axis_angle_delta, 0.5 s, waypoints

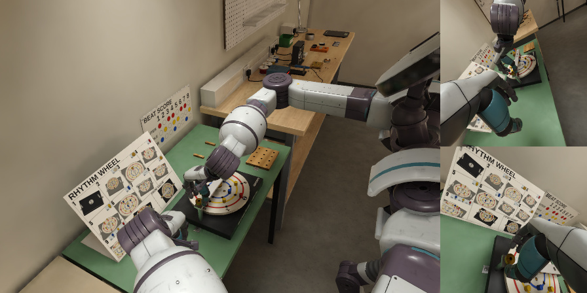R 682 143 147, 0 -1 -100, 94 -33 1, 40, tips 22 27 153, 33 88 155, 9 88 154. L 598 388 214, 1 0 -100, -42 91 0, 42, tips 22 -27 153, 34 -89 154, 9 -89 154. Base. Camera 246 748 923, 39 -70 -60, -89 -46 -4

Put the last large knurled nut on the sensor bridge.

right position: 2.0 -6.6 1.2; rotation: -0.03 0.06 1.00 6.1; gripper: 4.0; thumb: 0.0 0.0 0.0; index: 0.0 0.0 0.0; middle: 0.0 0.0 0.0
left position: 0.0 0.0 0.0; thumb: 0.0 0.0 0.0; index: 0.0 0.0 0.0; middle: 0.0 -0.1 0.0
base: 0.0 0.0 0.0
